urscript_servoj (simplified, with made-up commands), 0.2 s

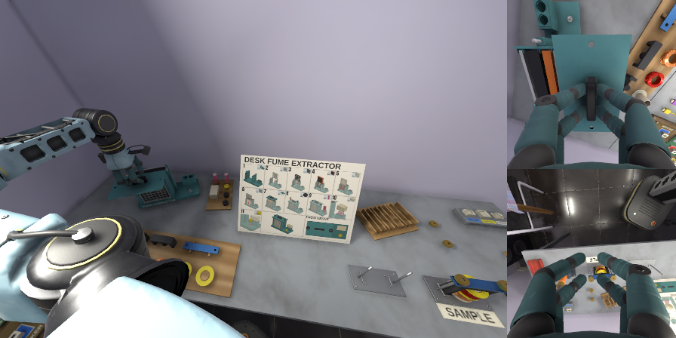R joints -12 125 3 85 -55 84 64, 433 -496 323, 0 0 -100, -41 91 0, 15, tips 19 -16 131, 19 16 131, -19 16 131, -19 -15 131. L joints 76 124 -82 100 96 -84 28, 214 631 203, 1 2 -100, -62 -79 -3, 7, tips 19 11 130, 19 -12 131, -19 -12 131, -19 12 130. Torso joints 741. Base. Head 36 42. Camera 119 50 628, 60 44 -67, 59 -81 0
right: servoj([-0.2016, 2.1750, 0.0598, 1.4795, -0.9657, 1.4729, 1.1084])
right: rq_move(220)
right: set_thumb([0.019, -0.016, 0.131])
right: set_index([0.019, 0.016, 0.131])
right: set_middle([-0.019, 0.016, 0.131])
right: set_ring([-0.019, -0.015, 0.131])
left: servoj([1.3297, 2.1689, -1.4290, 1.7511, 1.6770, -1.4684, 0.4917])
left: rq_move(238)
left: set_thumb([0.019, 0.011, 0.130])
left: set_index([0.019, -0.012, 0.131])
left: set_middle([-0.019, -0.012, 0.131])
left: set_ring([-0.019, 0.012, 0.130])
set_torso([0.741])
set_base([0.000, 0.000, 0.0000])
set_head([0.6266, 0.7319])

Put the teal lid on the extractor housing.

right: set_thumb([0.019, -0.015, 0.131])
right: set_ring([-0.019, -0.016, 0.131])
left: servoj([1.3295, 2.1721, -1.4284, 1.7564, 1.6769, -1.4686, 0.4938])
left: rq_move(255)
left: set_thumb([0.019, -0.007, 0.121])
left: set_index([0.019, 0.018, 0.113])
left: set_middle([-0.019, 0.017, 0.113])
left: set_ring([-0.019, -0.017, 0.113])
set_base([0.000, 0.000, -0.0002])
